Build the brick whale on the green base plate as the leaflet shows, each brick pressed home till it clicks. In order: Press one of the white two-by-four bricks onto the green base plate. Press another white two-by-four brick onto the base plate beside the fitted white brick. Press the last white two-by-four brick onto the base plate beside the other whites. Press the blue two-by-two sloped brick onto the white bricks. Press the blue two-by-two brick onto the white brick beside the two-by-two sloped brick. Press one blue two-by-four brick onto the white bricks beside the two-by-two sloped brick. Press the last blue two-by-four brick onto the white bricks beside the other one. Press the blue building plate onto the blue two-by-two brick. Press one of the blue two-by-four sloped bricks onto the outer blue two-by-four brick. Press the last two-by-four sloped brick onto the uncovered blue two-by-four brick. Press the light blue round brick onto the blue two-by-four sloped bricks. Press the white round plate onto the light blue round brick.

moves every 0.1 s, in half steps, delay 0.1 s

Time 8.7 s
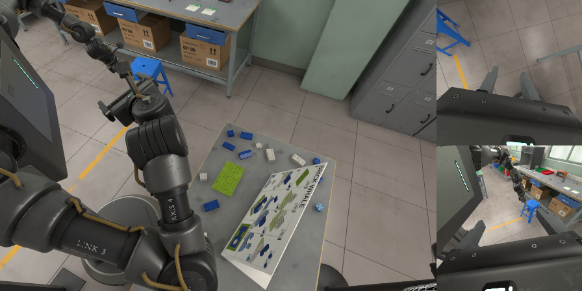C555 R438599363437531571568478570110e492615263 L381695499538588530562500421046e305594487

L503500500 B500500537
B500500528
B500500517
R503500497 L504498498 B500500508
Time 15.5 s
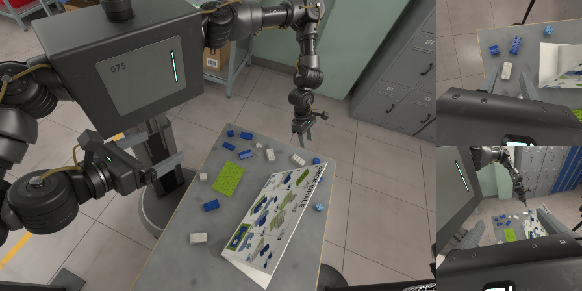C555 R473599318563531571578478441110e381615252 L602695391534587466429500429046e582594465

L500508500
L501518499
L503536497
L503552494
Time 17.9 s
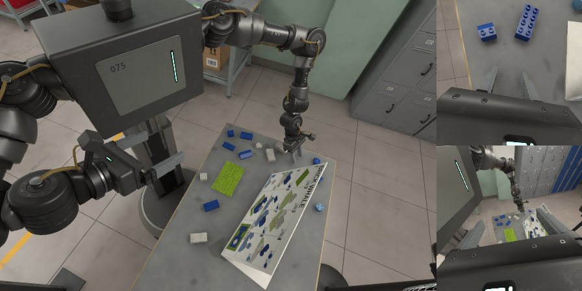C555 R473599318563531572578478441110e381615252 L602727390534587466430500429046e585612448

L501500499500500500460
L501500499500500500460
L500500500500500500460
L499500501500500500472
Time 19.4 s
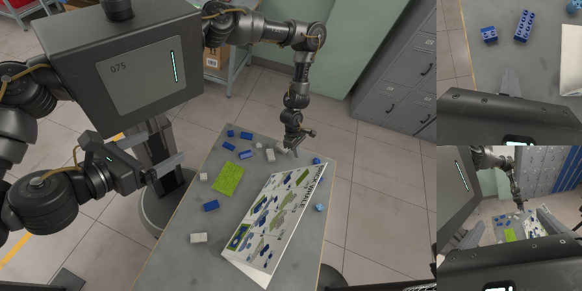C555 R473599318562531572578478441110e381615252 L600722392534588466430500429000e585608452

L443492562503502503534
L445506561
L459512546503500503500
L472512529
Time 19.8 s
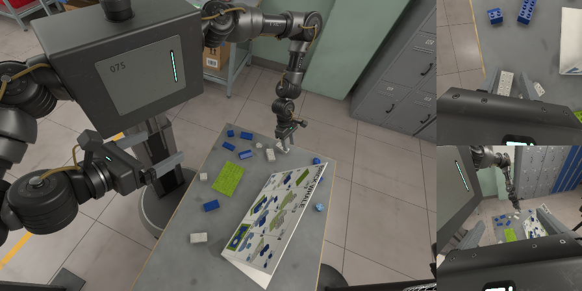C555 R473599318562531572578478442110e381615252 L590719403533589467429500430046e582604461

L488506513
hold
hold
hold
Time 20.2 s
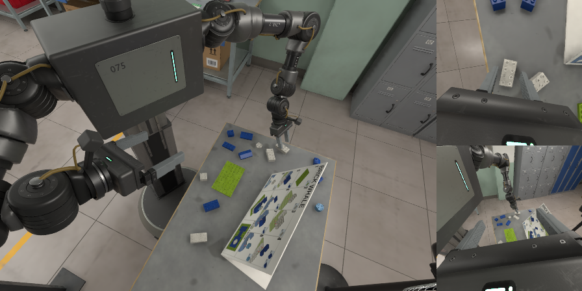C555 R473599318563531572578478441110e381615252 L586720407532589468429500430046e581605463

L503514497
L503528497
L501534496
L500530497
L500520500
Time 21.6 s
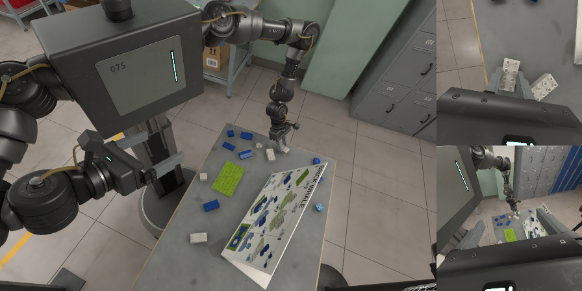C555 R473599318563531572578478441110e381615252 L587728406532589468429500430030e582610458

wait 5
L500492500
L499482499
L494464497500506500500
L486452492500516500500
L473452485500528500500
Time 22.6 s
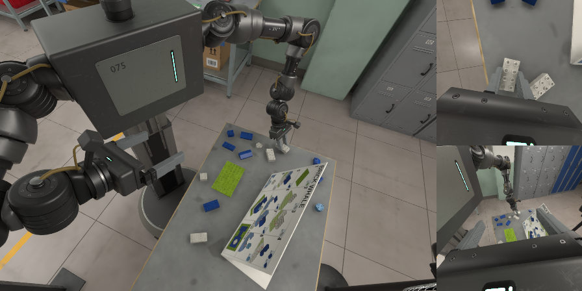C555 R473599318563531572578478441110e381615252 L587724406532589468428500431030e582608460

L458462477500536500500
L445478467499540501500
L433490461499540501500
L417498454500540500500
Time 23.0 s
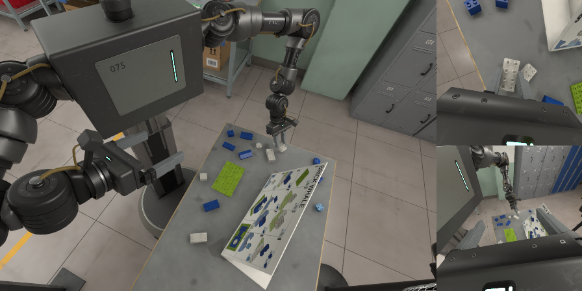C555 R473599318563531572578478441110e381615252 L579716402523589461414500449030e581603464

L405500449500540500500
L400500446499542501500
L398500444499542501500
L397500446500542500500e511540445
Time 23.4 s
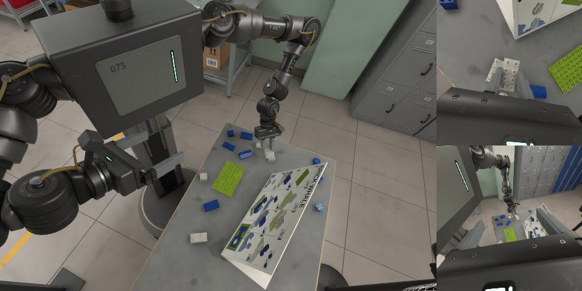C555 R473599318563531572578478441110e381615252 L561716392511589456403500475030e582609459

L400500446500542500500
L403498446500540500500
L404498450500540500500
L414500457500540500500
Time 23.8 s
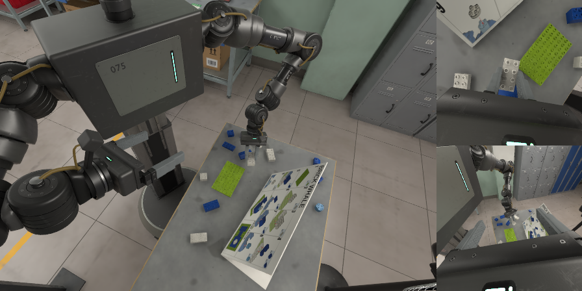C555 R473599318563531572578478441110e381615252 L540716380498589455400500504030e584617447

L427500464499542501500e504524432
L441506472500542503500
L456512480501538501500
L473524488500528500500
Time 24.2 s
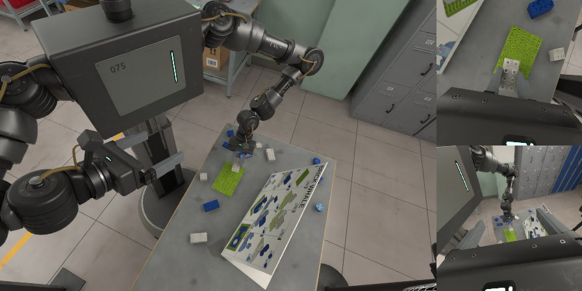C555 R473599318563531572578478441110e381615252 L525716373485589457406500533030e585623434

L484530493500516500500
L493526499500506500500
L497516500500502500500
L500508500
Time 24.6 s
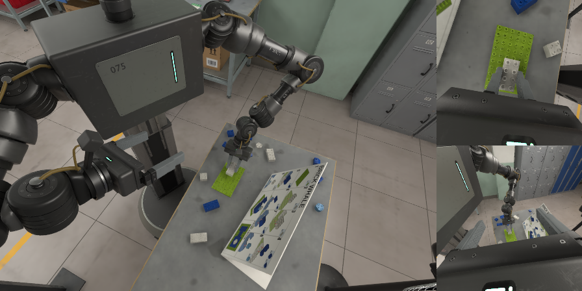C555 R473599318563531572578478441110e381615252 L521721371479589460411500546030e584626428

L500504500
hold
hold
hold
L501504501
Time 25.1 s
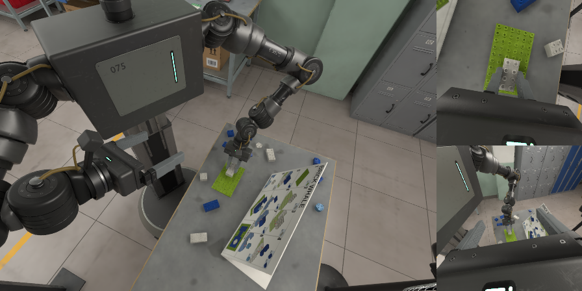C555 R473599318563531572578478441110e381615252 L521723371479589460411500546030e584627428

L503508500
L503510497
L503508497
L501508499
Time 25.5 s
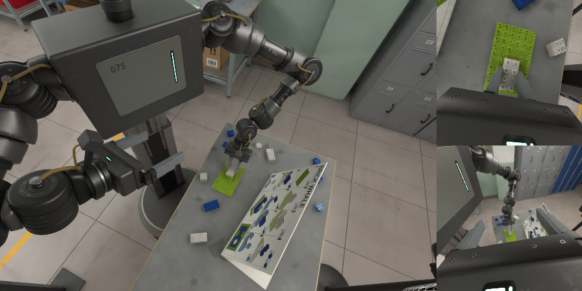C555 R473599318563531572578478441110e381615252 L521724370479589460411500546030e583628428

L500508500
L500504500501500499500
L500502500
hold
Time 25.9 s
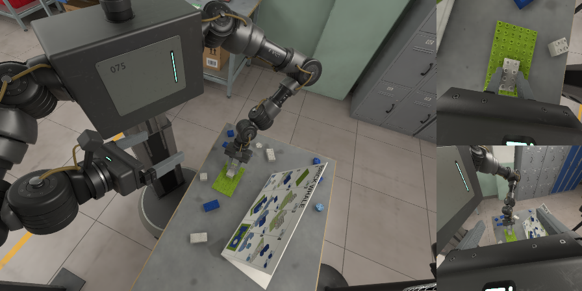C555 R473599318563531572578478441110e381615252 L521725370479589460411500546030e583628427

hold
L499510499
L499516499
L497524497501500499500
L497532497504500498500
L497528497
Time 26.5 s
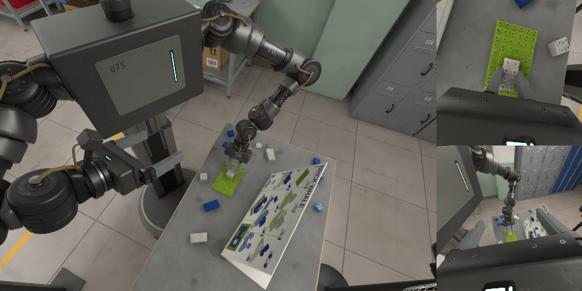C555 R473599319563531572578478442110e381615252 L521726370480589460411501546031e583629427

hold
L499520499503500500500
L499508499501500501500
L500500500
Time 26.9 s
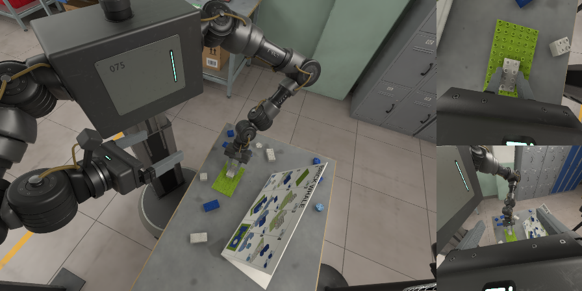C555 R473599319563531572578478442110e381615252 L521726370480589460411501546030e583629427

L500492500
L499490501500500500500
hold
hold
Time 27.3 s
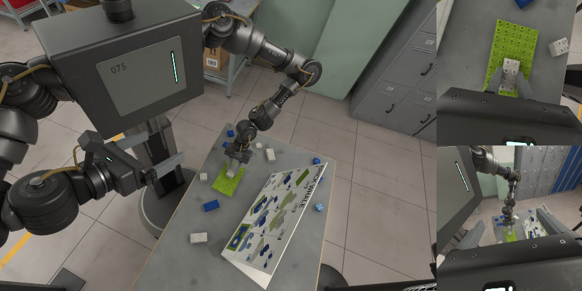C555 R473599318563531572578478441110e381615252 L521725370480590460411500546030e583629427

L500500500
hold
L500504500
L500508500
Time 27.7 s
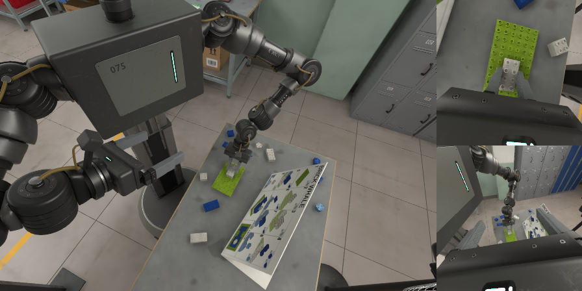C555 R473599318563531572578478441110e381615252 L521725370480589460411500546030e583629427

L500508500499500501510
hold
hold
hold
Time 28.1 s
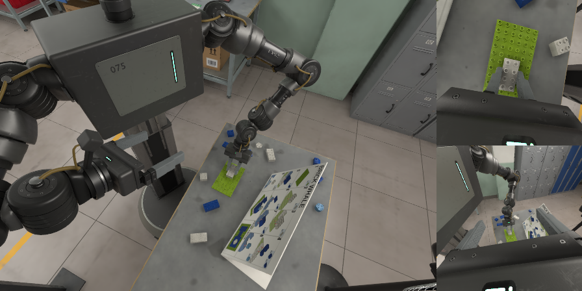C555 R473599318563531572578478441110e381615252 L521726370479589460411500546037e582629428

hold
hold
hold
L500492500
L501484501
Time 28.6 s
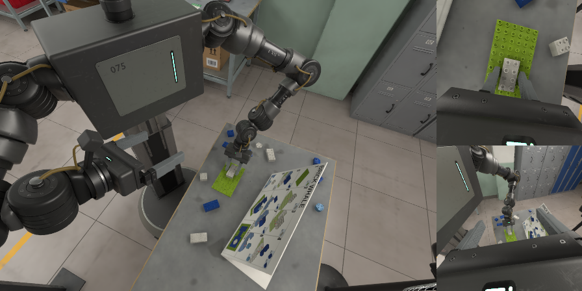C555 R473599318563531572578478441110e381615252 L521726370479589460411500546040e582629428

L509470505500498500500
L520462511501494499506e515466517
L537464519501488499500e514460532
L556474528500482500500e511456552
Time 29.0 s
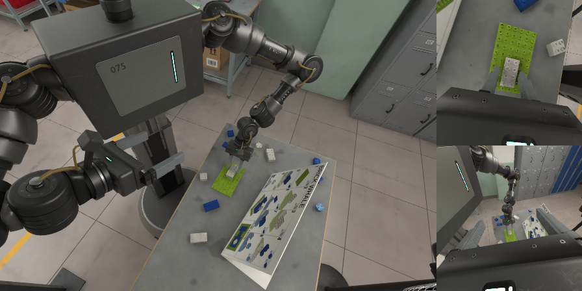C555 R473599318563531572578478441110e381615252 L523721371480589460410500544040e584625430

L577488541500476500500
L592496549500472500500
L600500551500466500500
L603502554501464501500
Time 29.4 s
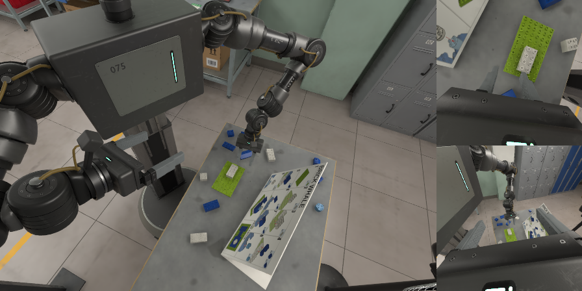C555 R473599318563531572578478441110e381615252 L537717379487589457405500530046e585616443

L603502554503464500500
L599502550501466499500
L587508545500472500500
L570512537500478500500
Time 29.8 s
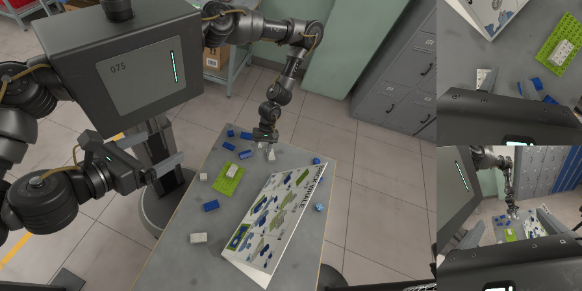C555 R473599318563531572578478441110e381615252 L558718390498590456400500505046e583608456

L549512524500486500500
L530510515501492499500
L513506507501496499500
hold
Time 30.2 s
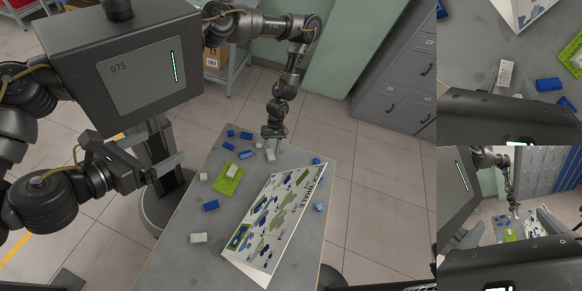C555 R473599318563531572578478441110e381615252 L569720395502590456400499494046e582606460

L500500500
hold
hold
L501514499e505506486
L503526497
